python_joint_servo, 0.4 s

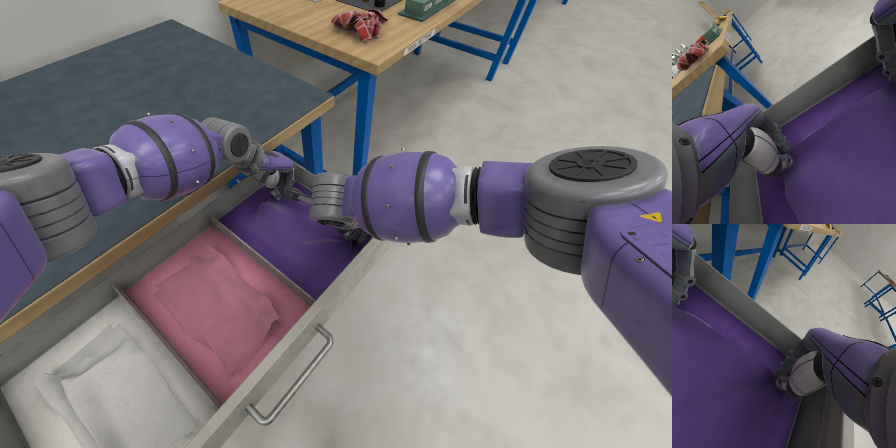R joints 99 7 -109 75 45 -75 114, 535 15 725, -11 6 -99, 87 -48 -12, 0, tips 16 44 122, 21 55 127, 4 51 125, -12 50 122. L joints 91 31 -87 54 83 -38 -11, 635 188 725, -10 6 -99, -84 52 11, 1, tips 15 -40 123, 21 -56 125, 4 -57 125, -13 -54 122. Torso joints 408. Base. Head 6 54. Camera 167 7 1278, 58 6 -81, 10 -99 0
right.servo_j([1.726, 0.119, -1.907, 1.315, 0.792, -1.310, 1.993])
right.gripper.move(0.000)
right.move_thumb(0.016, 0.044, 0.122)
right.move_index(0.021, 0.055, 0.127)
right.move_middle(0.004, 0.051, 0.125)
right.move_ring(-0.012, 0.050, 0.122)
left.servo_j([1.589, 0.546, -1.512, 0.947, 1.451, -0.661, -0.187])
left.gripper.move(0.001)
left.move_thumb(0.015, -0.040, 0.123)
left.move_index(0.021, -0.056, 0.125)
left.move_middle(0.004, -0.057, 0.125)
left.move_ring(-0.013, -0.054, 0.122)
torso.move(0.408)
base.move(0.000, 0.000, 0.000)
head.move(0.101, 0.949)

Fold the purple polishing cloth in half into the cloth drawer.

right.servo_j([1.742, 0.095, -1.958, 1.329, 0.734, -1.346, 2.071])
right.gripper.move(0.037)
right.move_thumb(0.015, 0.021, 0.124)
right.move_index(0.021, 0.073, 0.125)
right.move_middle(0.004, 0.073, 0.125)
right.move_ring(-0.012, 0.073, 0.122)
left.servo_j([1.564, 0.580, -1.497, 0.998, 1.430, -0.577, -0.174])
left.gripper.move(0.038)
left.move_thumb(0.015, -0.020, 0.124)
left.move_index(0.021, -0.074, 0.126)
left.move_middle(0.004, -0.073, 0.126)
left.move_ring(-0.013, -0.073, 0.122)
